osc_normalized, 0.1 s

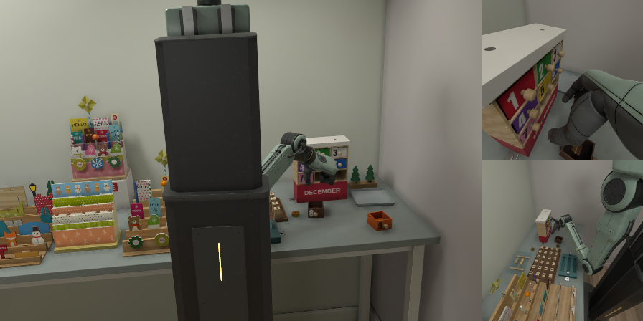R 437 -339 107, 46 5 -89, 10 -99 -1, 43, tips 19 13 149, 19 99 150, 8 52 90, -13 48 80. Base. Camera -1219 -98 781, 94 3 -33, 1 -100 -5

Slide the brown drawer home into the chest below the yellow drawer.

[-0.092, 0.023, -0.039, 0.043, 0.040, -0.050, 0.24, 0.000, 0.000, 0.000, 0.000, 0.000, 0.000, 0.000, 0.000, 0.000, 0.000, 0.000, 0.000, 0.000, 0.000, 0.000]
